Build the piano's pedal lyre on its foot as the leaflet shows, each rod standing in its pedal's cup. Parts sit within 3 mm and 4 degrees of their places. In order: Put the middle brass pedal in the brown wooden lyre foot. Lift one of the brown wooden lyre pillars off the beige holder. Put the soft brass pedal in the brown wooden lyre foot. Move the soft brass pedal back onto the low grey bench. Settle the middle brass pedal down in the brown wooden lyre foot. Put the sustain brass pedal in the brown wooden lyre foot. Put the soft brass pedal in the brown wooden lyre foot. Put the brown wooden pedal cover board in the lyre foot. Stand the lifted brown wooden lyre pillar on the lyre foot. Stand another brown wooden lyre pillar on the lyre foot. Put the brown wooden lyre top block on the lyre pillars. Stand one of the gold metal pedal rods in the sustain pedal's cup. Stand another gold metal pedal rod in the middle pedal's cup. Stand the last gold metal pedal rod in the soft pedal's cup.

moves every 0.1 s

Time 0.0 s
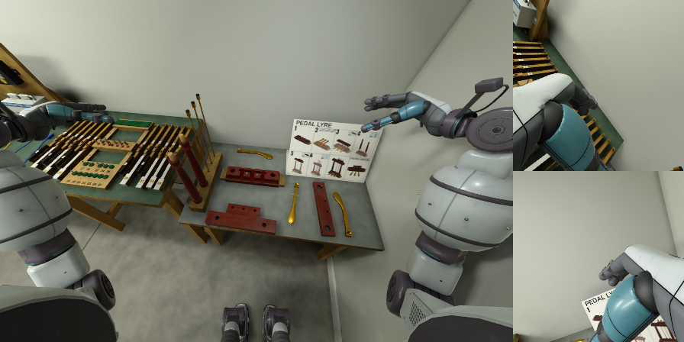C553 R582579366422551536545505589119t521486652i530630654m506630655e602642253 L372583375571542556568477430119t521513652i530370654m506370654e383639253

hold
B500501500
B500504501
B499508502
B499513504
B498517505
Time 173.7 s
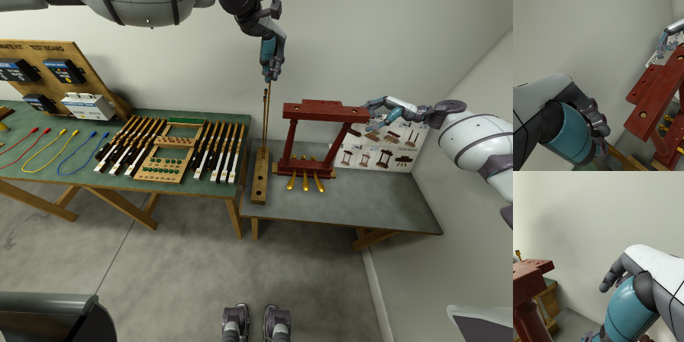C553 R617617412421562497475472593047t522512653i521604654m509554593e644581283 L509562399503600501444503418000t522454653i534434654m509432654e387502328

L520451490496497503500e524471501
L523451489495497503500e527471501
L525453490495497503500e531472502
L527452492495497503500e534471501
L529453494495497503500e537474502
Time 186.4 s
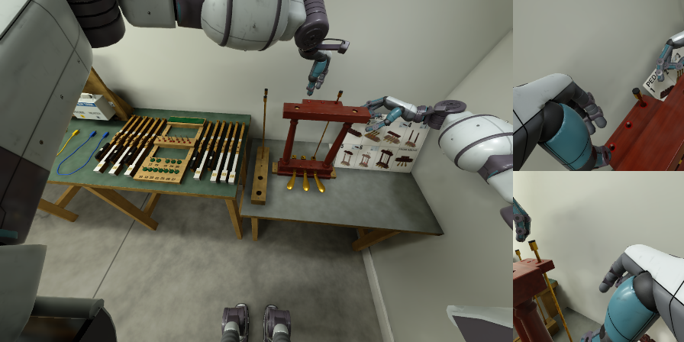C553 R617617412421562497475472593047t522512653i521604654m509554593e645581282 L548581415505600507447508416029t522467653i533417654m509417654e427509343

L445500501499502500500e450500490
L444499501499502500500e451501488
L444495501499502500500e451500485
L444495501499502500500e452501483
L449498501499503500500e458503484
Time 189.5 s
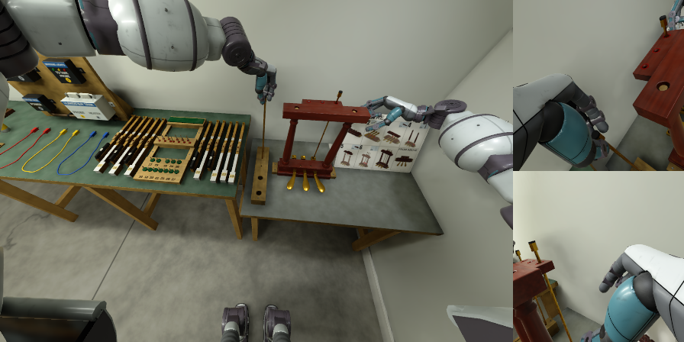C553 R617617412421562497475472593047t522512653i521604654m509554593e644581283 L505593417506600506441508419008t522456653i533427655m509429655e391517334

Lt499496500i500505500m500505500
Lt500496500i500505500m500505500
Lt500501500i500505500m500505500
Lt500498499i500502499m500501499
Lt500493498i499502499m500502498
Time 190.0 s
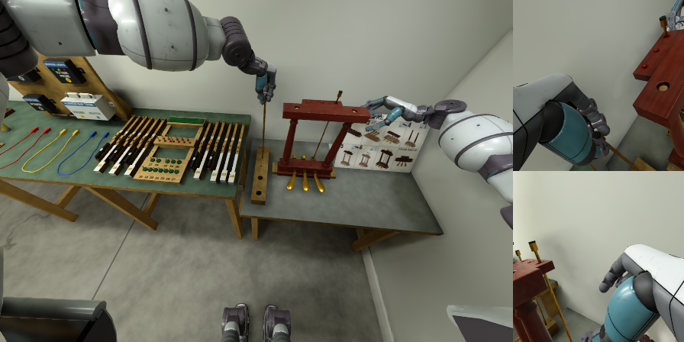C553 R617617412421562497475472593047t522512653i521604654m509554593e644581283 L505593417506600506441508419004t521456654i534432655m509432655e391517334

Lt501488496i499503498m500504497
Lt501486496i499506498m499506497
Lt501488496
Lt501488496
Lt500492498i499503499m500503499
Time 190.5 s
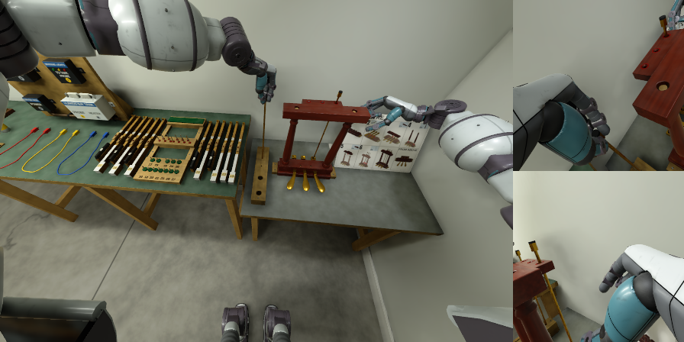C553 R617617412421562497475472593047t522512653i521604654m509554593e644581283 L505594417506600506441508419000t522453653i534432655m508433654e391517334

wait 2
L500499500
L500497501
L500494501
L500490500
L500485500t501491497i499505498m500504498
L501482500
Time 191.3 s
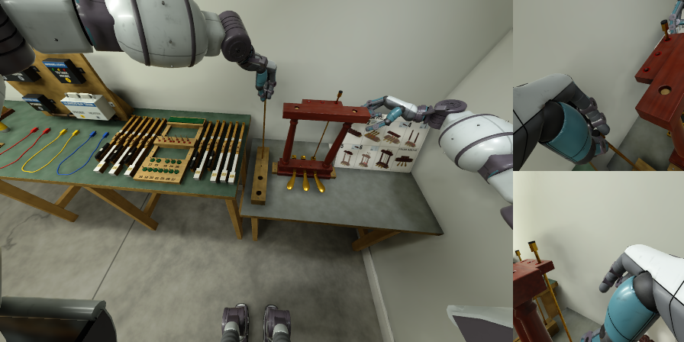C553 R617617412421562497475472593047t522512653i521604654m509554593e644581282 L505591417506600506441508419001t522453653i534431655m509433654e390516333

L502477501
L502474501t500490497m500505498e501486497
L504469501501499500500t500489496i498506498e501483496
L506464501m499505497e504482497
L508460501501499500500e505481497
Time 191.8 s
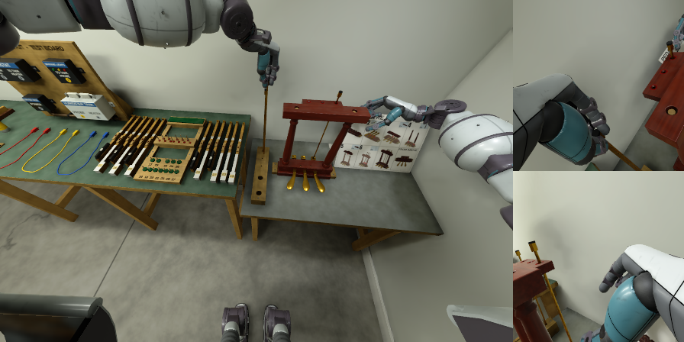C553 R617617412421562497475472593047t522512653i521604654m509554593e644581283 L507577417506600507442509419000t522453653i534431655m509433654e391509332

L510456501501498500500e508478497
L513454501502498500500e511478498
L517452502503498499500e513477498
L520454502503497499500e516478499
L522453503503497500500e521477500
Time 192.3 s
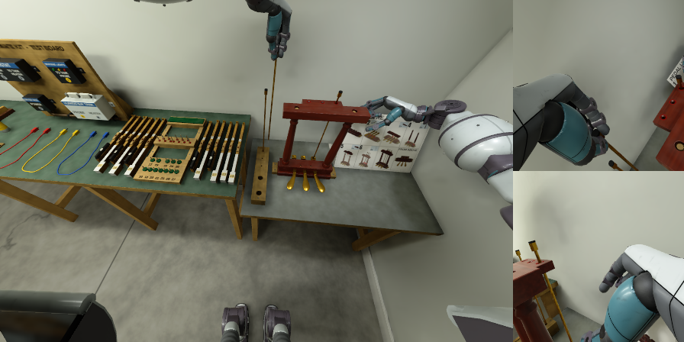C553 R617617412421562497475472593047t522512653i521604654m509554593e645581283 L513554418507599510445512418000t522453653i534431655m508433654e397498332

L525450503503497500500e524475499
L526452503503497499500e525476499
L528453504504496499500e528478500
L528455505504496500500e531479500
L529451505503497500500e533476498
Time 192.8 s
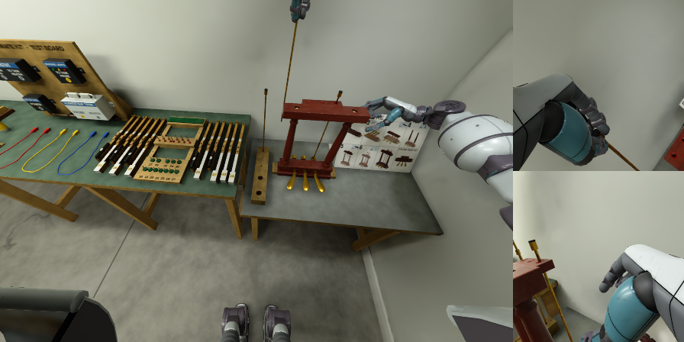C553 R617618413421562497475472593047t522512653i521604654m509554593e644581283 L528527420507598516451517415000t522453653i534431655m508433654e412486332

L529452504502498500500e535479498
L530456502501498500500e536485500
L531454501e538482497
L530454499e538482496
L529465497499500501500e538490498
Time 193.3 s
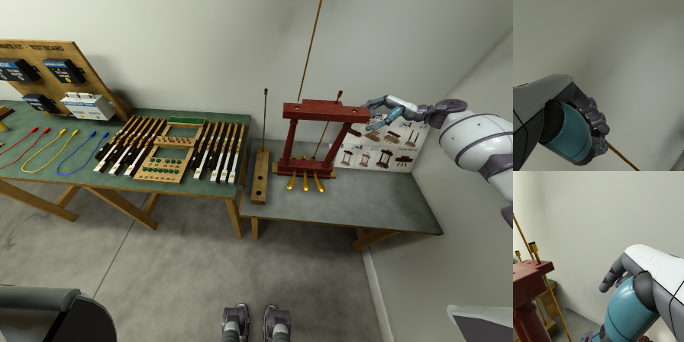C553 R617618412421562497475472593047t522512653i521604654m509554593e644581283 L543503421506598517453518414000t522453653i534431655m508433654e431477330

L529466495499501500500e537489497
L528472494498501500500e535490495
L525483493497501501500
L523484492498502501500
L519490492498502500500
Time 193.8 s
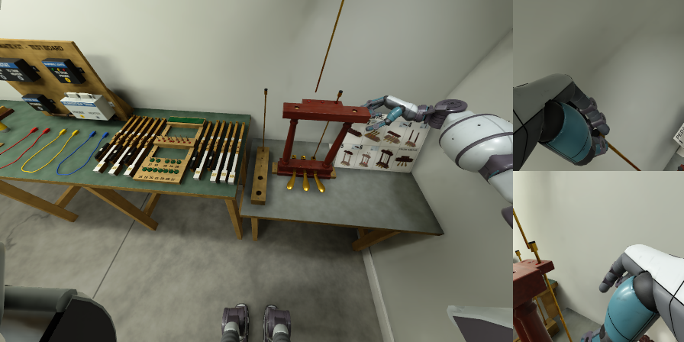C553 R617617412421562497475472593047t522512653i521604654m509554593e645581282 L556491418505599513451514414000t522453653i534431655m508433654e448472328

L516497493498502500500
L512499493498501500500
L510503494498501501500
L506506496
L504507498
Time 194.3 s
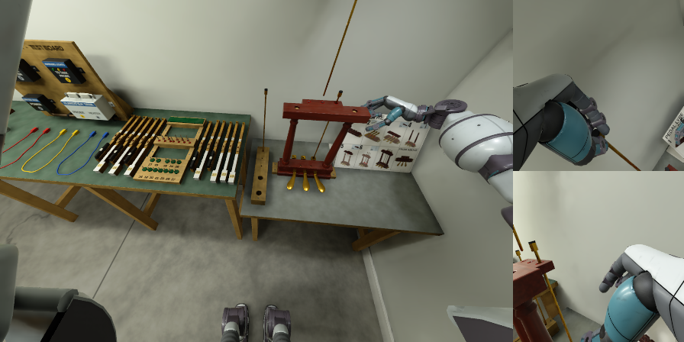C553 R617617412421562497475472593047t522512653i521604654m509554593e645581282 L564491414504599509448510415000t522453653i534431655m508433654e455474328

L501505499
L500503500
hold
hold
hold
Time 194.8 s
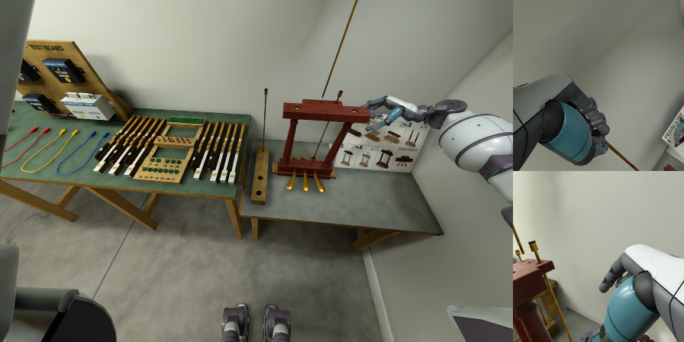C553 R617617412421562497475472593047t522512653i521604654m509554593e645581282 L564492414505599509449510415000t522453653i534431655m508433654e454474329

L500500499
L500501499
L501502499e500498499
L501503500e499498498
L502503499
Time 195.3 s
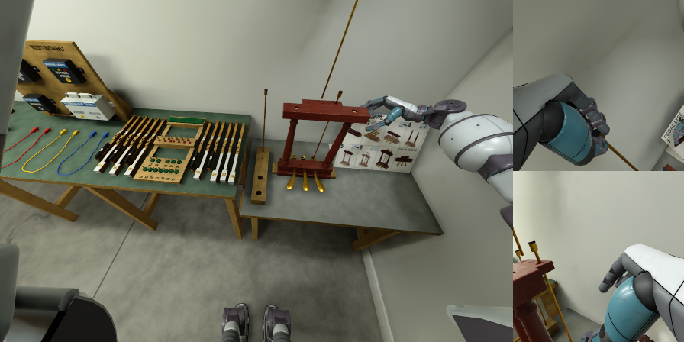C553 R617617413421562497475472593047t522512653i521604654m509554593e644581283 L564493414505599509448510415000t522453653i534431655m508433654e454474329

L502505499
L503504499
L503503500
L502504499
L502504499
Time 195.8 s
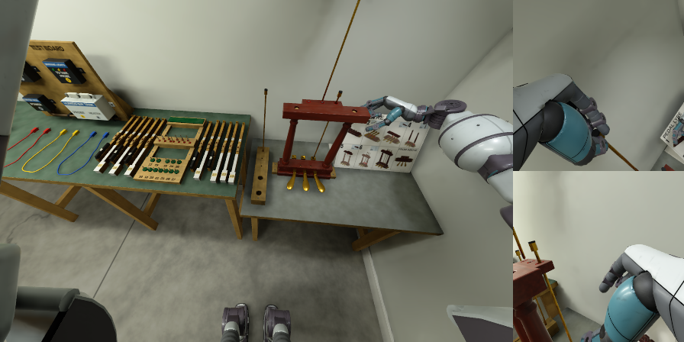C553 R617617412421562497475472593047t522512653i521604654m509554593e644581283 L566496414504599509449510415000t522453653i534431655m508433654e454474329

L502504499
L502504499
L502502499
L501501499
hold
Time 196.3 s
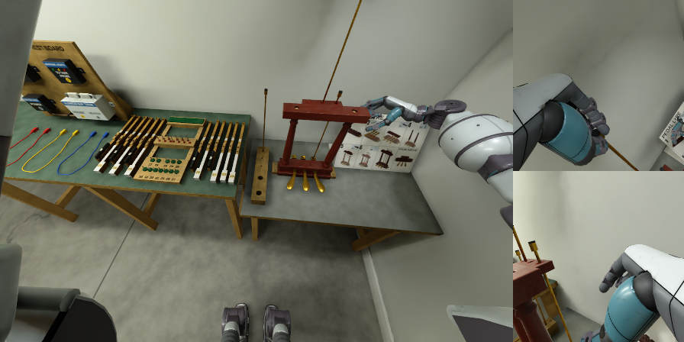C553 R617617412421562497475472593047t522512653i521604654m509554593e644581283 L567498413505599509449510415000t522453653i534431655m508433654e454475329

L500500500
hold
Lt500490497m500504499
hold
L500501501
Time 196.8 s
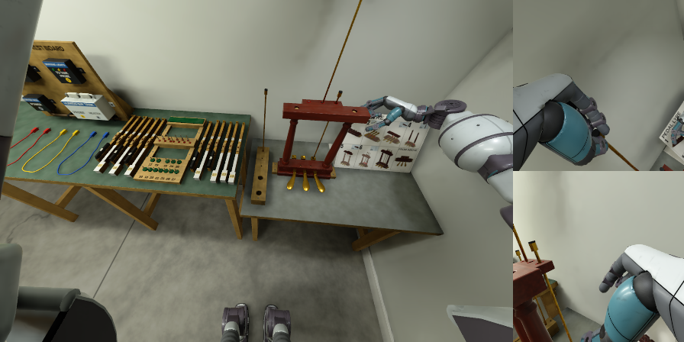C553 R617617412421562497475472593047t522512653i521604654m509554593e644581283 L567498413505599509449510415000t522453653i534431655m508433654e454475329

L500502501
L500504501
L500505501
L500506500
L500499500
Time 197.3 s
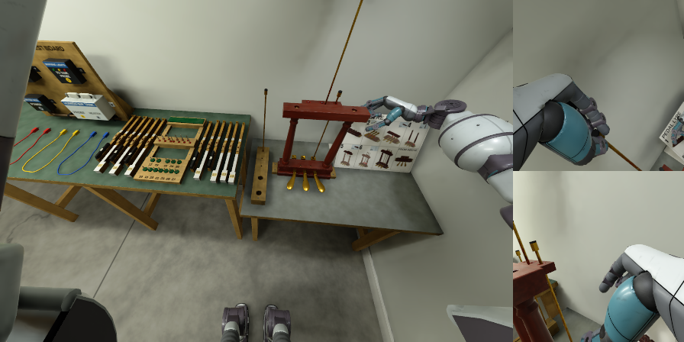C553 R617617413421562497475472593047t522512653i521604654m509554593e644581283 L567499414505599509448511415000t521453653i534431655m508433654e454476330

hold
hold
hold
hold
hold
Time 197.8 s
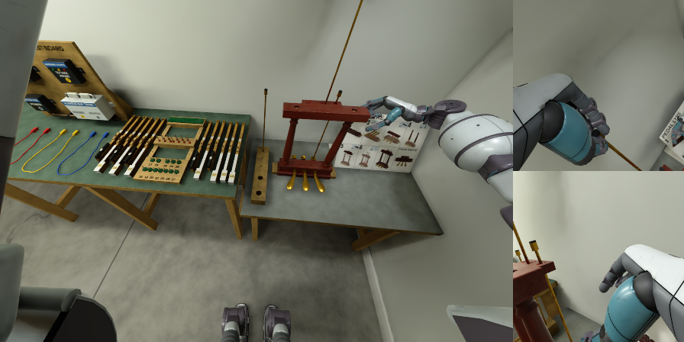C553 R617618412421562497475472593047t522512653i521604654m509554593e644581282 L567499414505599509449510415000t521453653i534431655m508433654e454476330

hold
hold
L500499500
hold
L500497500
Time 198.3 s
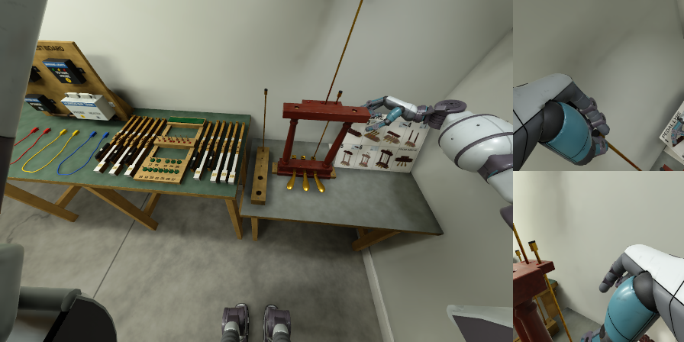C553 R617617412421562497475472593047t522512653i521604654m509554593e644581283 L567499414505599509449510415000t521453653i534431655m508433654e454476330

L500497500
L500497500
L500498500
L500498500
L500497500
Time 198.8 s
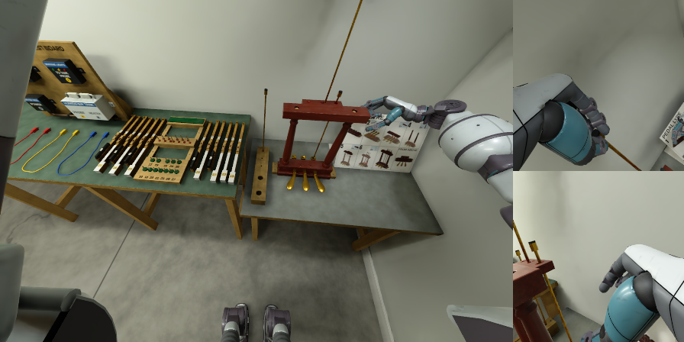C553 R617617413421562497475472593047t522512653i521604654m509554593e644581283 L567498414505599509449510415000t521453653i534431655m508433654e455476330

L500497499
hold
L500499500
hold
L500499500
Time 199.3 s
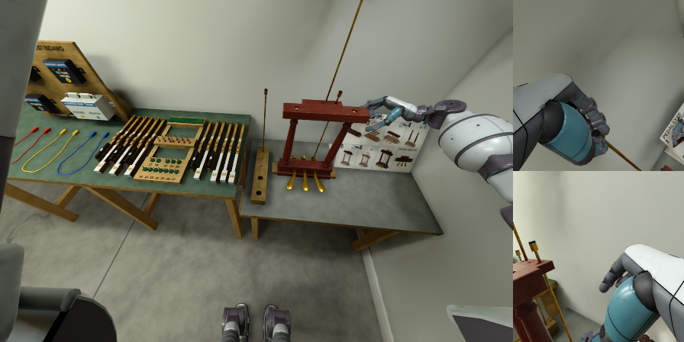C553 R617617413421562497475472593047t522512653i521604654m509554593e644581283 L567497414505599509449510415000t521453653i534431655m508433654e455475330

hold
hold
hold
L499500501
Lm500505497
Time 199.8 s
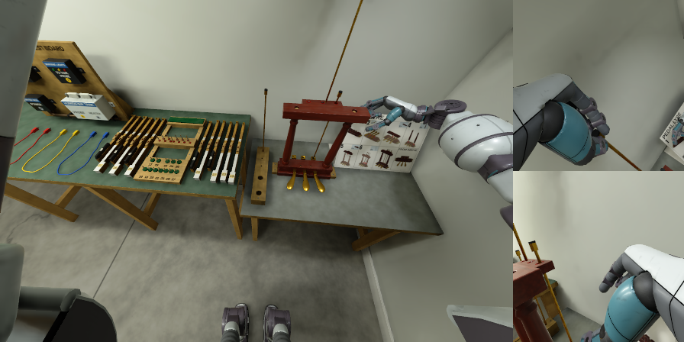C553 R617617413421562497475472593047t522512653i521604654m509554593e644581283 L567497414505599509448510415000t521453653i534431655m508433654e455475330

L499501502
L499500502
L498500502
hold
L499501501
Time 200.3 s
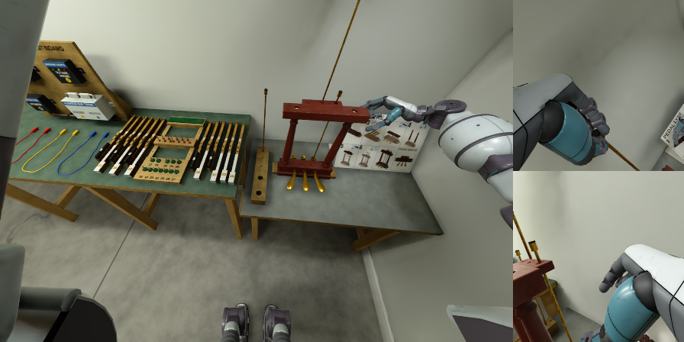C553 R617617412421562497475472593047t522512653i521604654m509554593e644581283 L566497415505599509449510415000t522453653i534431655m509433654e455476330

L499501501
L498500502
hold
L499500501
hold
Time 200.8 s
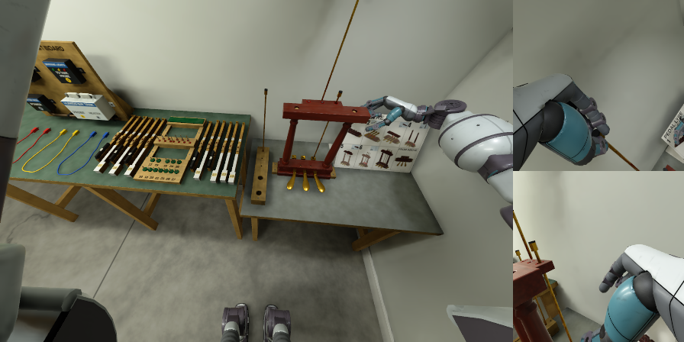C553 R617617412421562497475472593047t522512653i521604654m509554593e644581283 L565497415505599509449510415000t522453653i534431655m509433654e455476330

hold
hold
hold
L500501499
L501503499
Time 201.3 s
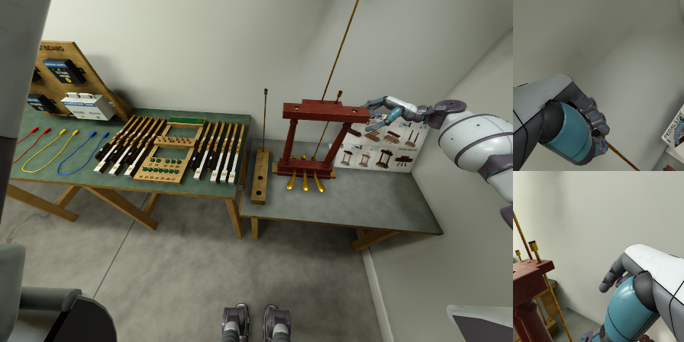C553 R617617412421562497475472593047t522512653i521604654m509554593e644581283 L565497415505599509449510415000t522453653i534431655m509433654e454476330

L500504499
L500505500
L500505500
L500505500
L500503500
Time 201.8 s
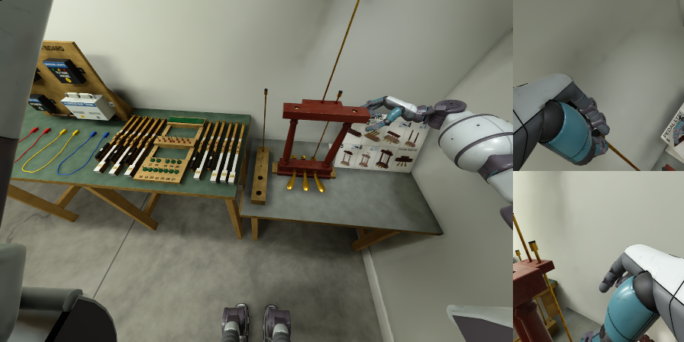C553 R617617412421562497475472593047t522512653i521604654m509554593e644581283 L566500415505599509449510415000t522453653i534431655m509433654e454477331

hold
hold
hold
L500504500
L500509500
L499517500e495503503
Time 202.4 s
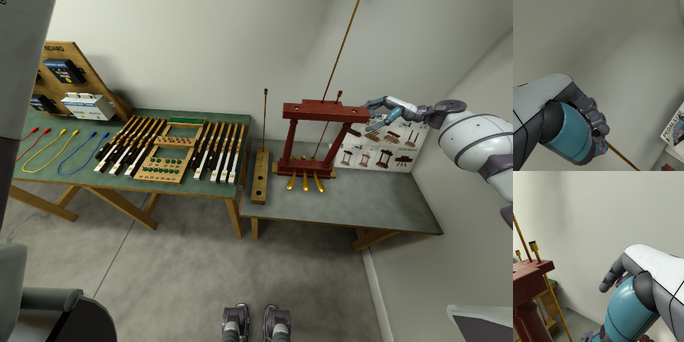C553 R617617413421562497475472593047t522512653i521604654m509554593e644581283 L566502415505599509448510415000t522453653i534431655m509433654e453478332

L499522500e491505503
L500529499e490508505
L499534499e489510506
L499537499499501499500e488512507
L499538500e488514507
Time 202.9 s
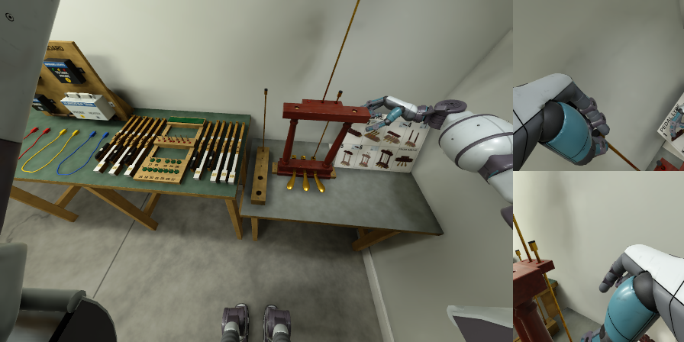C553 R617617412421562497475472593047t522512653i521604654m509554593e645581282 L565518415505599509448510415000t522453653i534431655m509433654e448482334

L499539500e490514507
L499538499e491513506
L498542499e492515507
L499538499e495512506
L499538500e495512505
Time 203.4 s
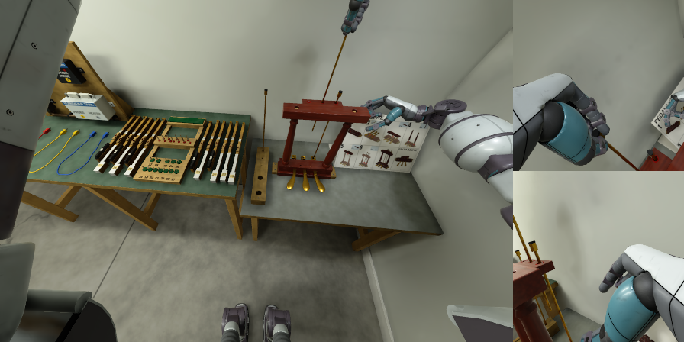C553 R617617413421562497475472593047t522512653i521604654m509554593e644581282 L565538415505599509448510415000t522453653i534431655m509433654e444489338

L499540499
L499539499
L499539500
L499539499501500499500e497513505
L498539499e498513505
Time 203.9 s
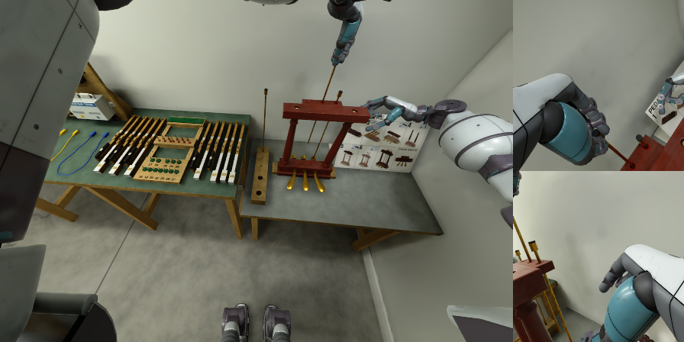C553 R617617412421562497475472593047t522512653i521604654m509554593e644581282 L564557415506599509448510415000t522453653i534431655m509433654e442498341

L498538499e499514505
L498538499e500517506
L500534499e500516505
L500527500e501512504
L499519500
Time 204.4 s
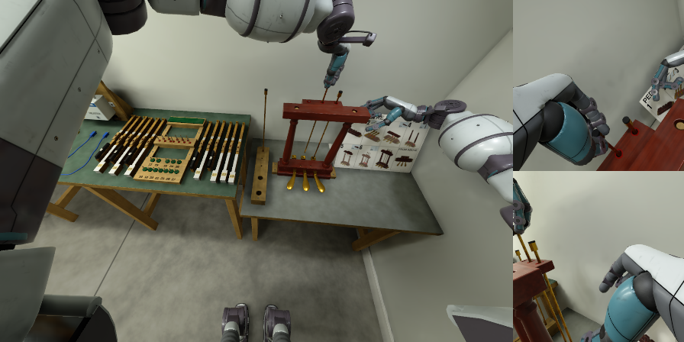C553 R617617412421562497475472593047t522512653i521604654m509554593e644581282 L564578414506599509448511415000t522453653i534431655m509433654e442505343

L499512499
hold
L500500500
hold
hold
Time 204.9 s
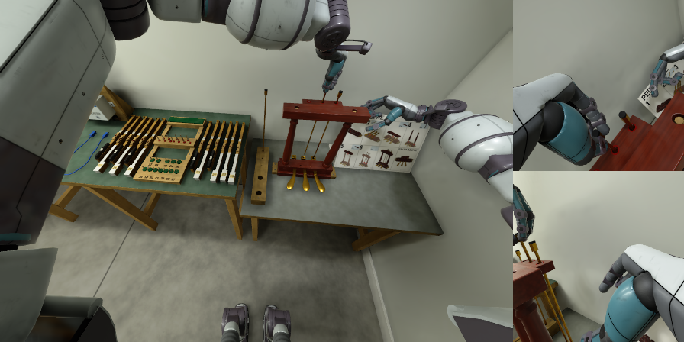C553 R617617412421562497475472593047t522512653i521604654m509554593e645581282 L564581414506599509448511415000t522453653i534431655m509433654e442507344

L500500500
L500500500499500500500
L500500501
L500501501498500501500
L501501501
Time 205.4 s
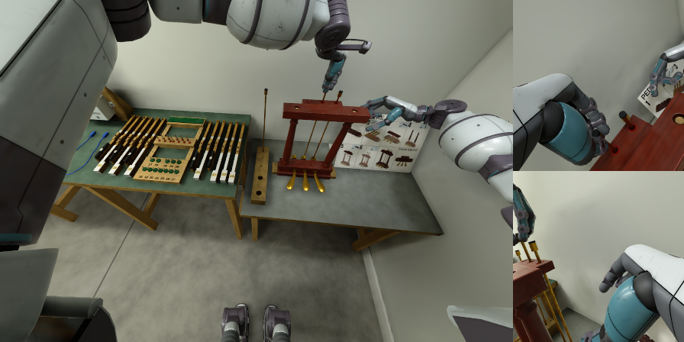C553 R617617412421562497475472593047t522512653i521604654m509554593e645581282 L564581415506600508448510415000t522453653i534431655m509433654e442507344

L501501501
L501500501499500500500
L500500500
L500500500
hold
